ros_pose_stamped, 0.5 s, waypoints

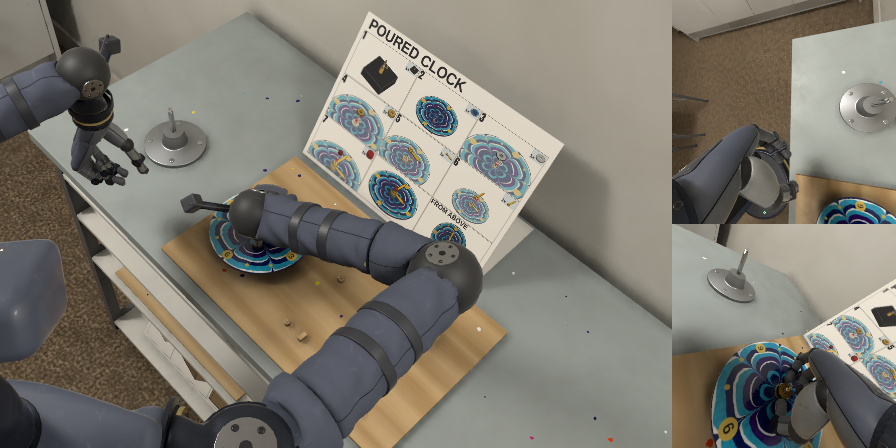R 581 -182 37, 3 -1 -100, 99 -11 3, 15, tips 17 26 107, 18 66 107, 7 45 63, -10 43 56, -22 42 51. L 599 37 147, -5 -57 -82, -7 -81 58, 32, tips 15 -23 124, 24 -70 125, 6 -70 125, -10 -41 66, -22 -39 60. Base. Camera -191 -281 1112, 60 -2 -80, 5 -100 6
right_pose: {position: {x: 0.5808, y: -0.1819, z: 0.0370}, orientation: {x: 0.744, y: 0.668, z: 0.006, w: 0.013}}
right_gripper: {position: 0.0146}
right_thumb: {thumb_x: 0.0171, thumb_y: 0.0260, thumb_z: 0.1068}
right_index: {index_x: 0.0177, index_y: 0.0665, index_z: 0.1073}
right_middle: {middle_x: 0.0067, middle_y: 0.0447, middle_z: 0.0630}
right_ring: {ring_x: -0.0105, ring_y: 0.0428, ring_z: 0.0558}
right_little: {little_x: -0.0220, little_y: 0.0418, little_z: 0.0508}
left_pose: {position: {x: 0.5987, y: 0.0366, z: 0.1467}, orientation: {x: 0.952, y: -0.039, z: -0.014, w: 0.302}}
left_gripper: {position: 0.0324}
left_thumb: {thumb_x: 0.0146, thumb_y: -0.0226, thumb_z: 0.1240}
left_index: {index_x: 0.0236, index_y: -0.0698, index_z: 0.1250}
left_middle: {middle_x: 0.0062, middle_y: -0.0703, middle_z: 0.1253}
left_ring: {ring_x: -0.0101, ring_y: -0.0407, ring_z: 0.0659}
left_little: {little_x: -0.0215, little_y: -0.0394, little_z: 0.0595}
base: {forward: 0.0000, left: 0.0000, turn_left: 0.000}

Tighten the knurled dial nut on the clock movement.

right_pose: {position: {x: 0.5803, y: -0.1815, z: 0.0377}, orientation: {x: 0.444, y: 0.896, z: 0.015, w: 0.007}}
right_gripper: {position: 0.0142}
right_thumb: {thumb_x: 0.0175, thumb_y: 0.0267, thumb_z: 0.1060}
right_index: {index_x: 0.0177, index_y: 0.0666, index_z: 0.1072}
right_middle: {middle_x: 0.0057, middle_y: 0.0433, middle_z: 0.0734}
right_ring: {ring_x: -0.0104, ring_y: 0.0404, ring_z: 0.0622}
right_little: {little_x: -0.0217, little_y: 0.0406, little_z: 0.0576}
left_pose: {position: {x: 0.5987, y: 0.0369, z: 0.1468}, orientation: {x: 0.952, y: -0.039, z: -0.014, w: 0.302}}
left_gripper: {position: 0.0329}
left_thumb: {thumb_x: 0.0144, thumb_y: -0.0221, thumb_z: 0.1239}
left_index: {index_x: 0.0236, index_y: -0.0698, index_z: 0.1249}
left_middle: {middle_x: 0.0062, middle_y: -0.0698, middle_z: 0.1252}
left_ring: {ring_x: -0.0101, ring_y: -0.0408, ring_z: 0.0653}
left_little: {little_x: -0.0209, little_y: -0.0395, little_z: 0.0589}
